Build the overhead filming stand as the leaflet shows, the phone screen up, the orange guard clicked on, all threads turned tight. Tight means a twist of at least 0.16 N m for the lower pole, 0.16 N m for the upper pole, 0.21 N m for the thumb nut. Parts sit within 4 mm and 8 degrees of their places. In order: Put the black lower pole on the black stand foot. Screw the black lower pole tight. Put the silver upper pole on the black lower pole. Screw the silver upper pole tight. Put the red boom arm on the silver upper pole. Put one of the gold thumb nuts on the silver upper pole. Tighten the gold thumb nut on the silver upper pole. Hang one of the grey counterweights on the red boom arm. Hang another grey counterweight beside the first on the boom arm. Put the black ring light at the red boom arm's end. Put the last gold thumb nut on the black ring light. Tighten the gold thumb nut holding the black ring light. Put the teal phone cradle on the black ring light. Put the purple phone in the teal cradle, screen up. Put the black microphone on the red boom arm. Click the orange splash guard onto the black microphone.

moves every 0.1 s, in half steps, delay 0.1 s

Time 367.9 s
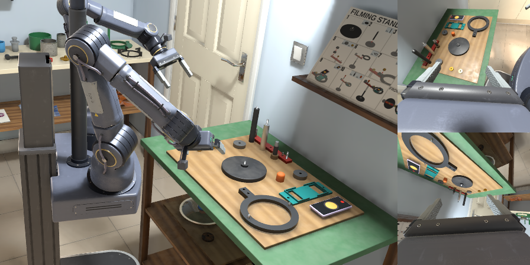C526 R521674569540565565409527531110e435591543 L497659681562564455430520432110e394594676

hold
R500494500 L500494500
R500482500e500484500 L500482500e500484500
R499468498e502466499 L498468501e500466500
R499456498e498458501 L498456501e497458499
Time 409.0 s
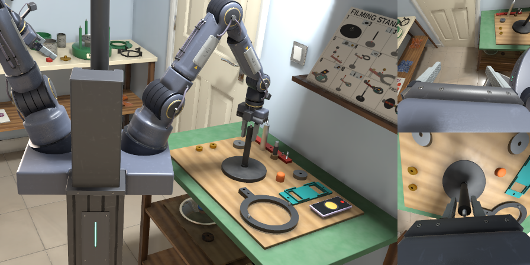C526 R566697644500600500591500459035e527576618 L375634665554564554556520419110e362569563

R499498498500394500500
R497498499500396500500
R497498499500396500500
R499498498500394500500
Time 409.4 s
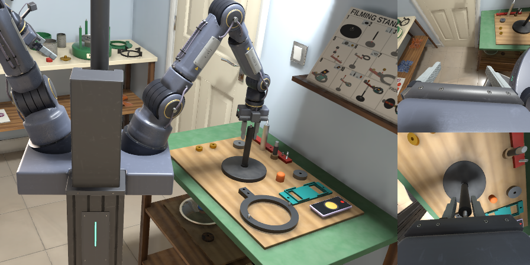C526 R566697644500600500593500537035e528576616 L375634665554564554556520419110e362569563

R499500498500394500500
R500500500502396499500
R499498498502394499500
R499498498500394500500
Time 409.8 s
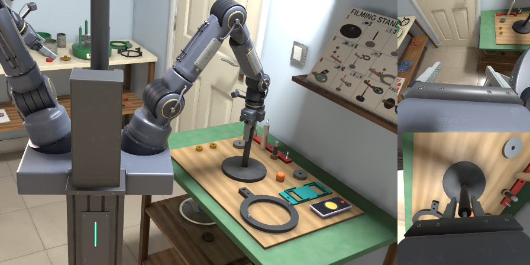C526 R566697644500600500538500593035e529576614 L375634665554564554556520419110e362569563

R497498499500396500500
R499500498500394500500e509504484
R499500498500402500500
R500498500500440500500
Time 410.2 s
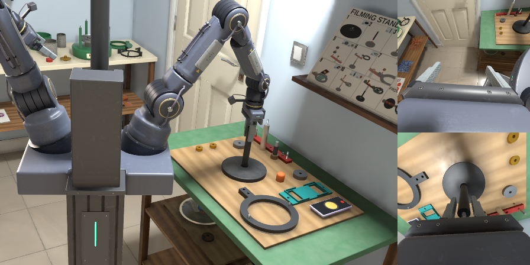C526 R566697644500600500462500592035e531577611 L375634665554564554556520419110e362569563

R500498500500478500500
hold
R497500499500502500465
hold
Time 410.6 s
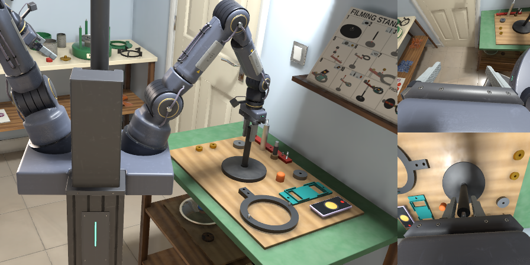C526 R566697644500600500453500588035e531577611 L375634665554564554556520419110e362569563

hold
hold
R500498500
hold
hold
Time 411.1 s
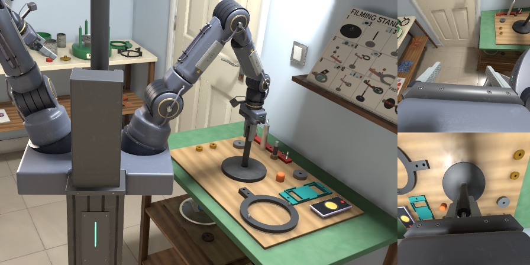C526 R566697644500600500453500589024e531577611 L375634665554564554556520419110e362569563

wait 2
R500498500500540500500
R500498500500582500500
R500498500500596500500
R499498498500596500500
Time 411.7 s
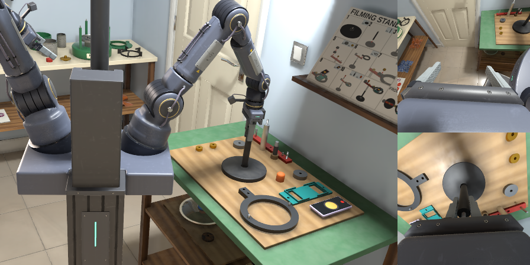C526 R566697644500600500500500600024e530577612 L375634665554564554556520419110e362569563

R499498498500598500500
R499498498500598500500
R499498496500598500500
R499498496500598500500
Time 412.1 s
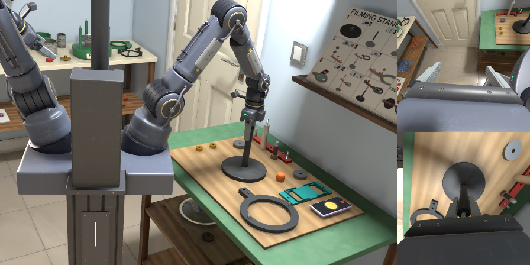C526 R566697645500600500567500574024e529577614 L375634665554564554556520419110e362569563

R498498494500598500500
R498498494500596500500
R497498492500598500500
R495498493500596500500
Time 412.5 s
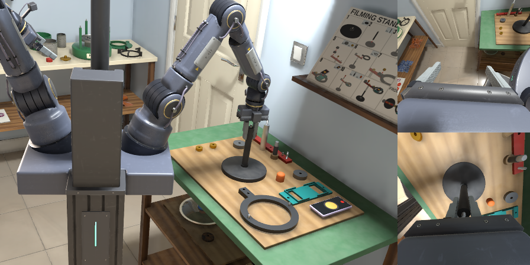C526 R567697645500600500600500509024e528576617 L375634665554564554556520419110e362569563

R495498491500598500500
R493498492500598500500
R493498492500596500500
R493498492500596500500
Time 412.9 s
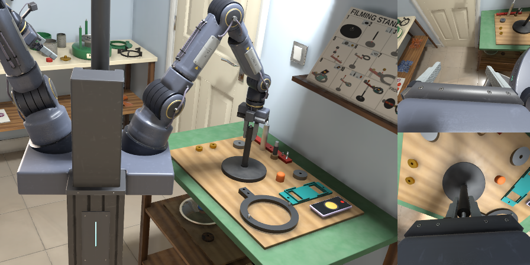C526 R567697645500600500580500440024e527576619 L375634665554565554556520419110e362569563

R491498493498582501500
R491498493498566501500
R492498495500548500500
R492498496500534500500
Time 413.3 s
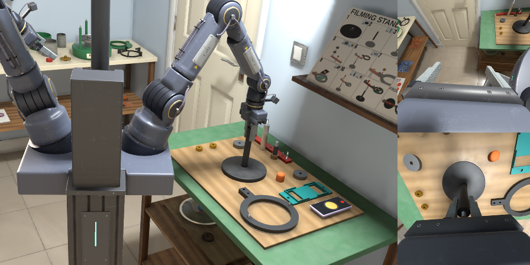C526 R567697644500600500542500409024e526576621 L375634665554564554556520419110e362569563

R495498498500520500500
R495498498500510500500
hold
hold
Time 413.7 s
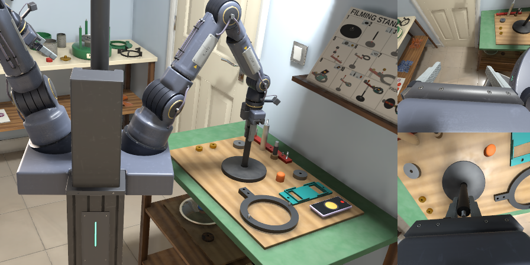C526 R567697644500600500534500406024e525576621 L375634665554564554556520419110e362569563

R495498498500502500512
hold
hold
hold
hold
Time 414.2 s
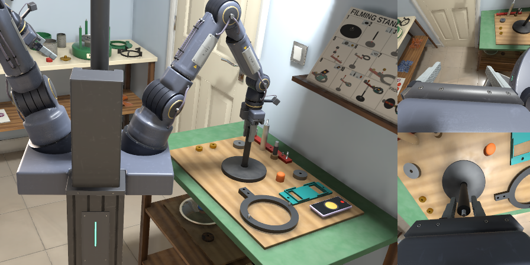C526 R566697644500600500533500406036e525576621 L375634665554564554556520419110e362569563

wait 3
R499472498
R500442500500500500505
R502424506501496497500
R507416514504490494500
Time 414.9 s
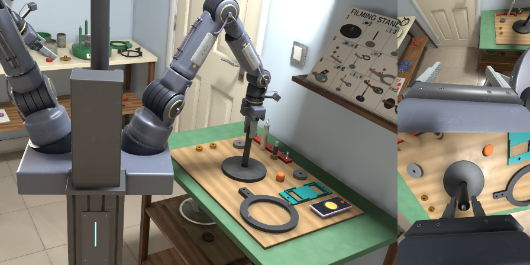C526 R566689644501600500534500406036e520572615 L375634665554564554556520419110e362569563

R515428531505480490500
R524446549505472485500
R528462560507470485500
R532468565507468485500
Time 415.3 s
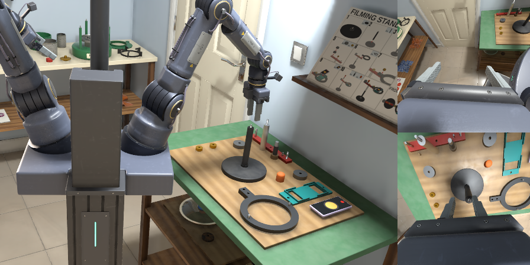C526 R570675653509599505548500412041e517569611 L375634665554564554556520419110e362569563

R531476565505466485500
R530484564502468489500
R531492561500468489500
R533500560499466492500
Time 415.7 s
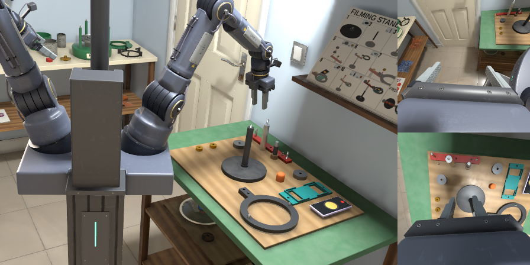C526 R577670667516598511569497427041e520572617 L375634665554564554556520419110e362569563

R534510558498466494500e532526540
R533520556494466496500
R531530550493466498500
R529536549491466503500
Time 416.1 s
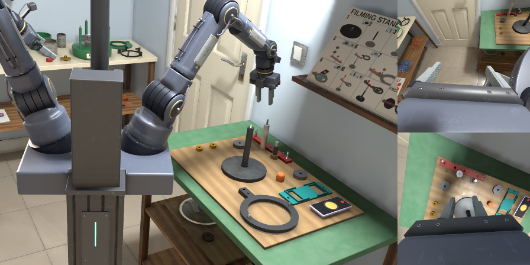C526 R585674681517598512585492448041e527579627 L375634665554564554556520419110e362569563

R529540545488468509500
R526544537487470511500
R519546529487472511500
R515546522490476512500
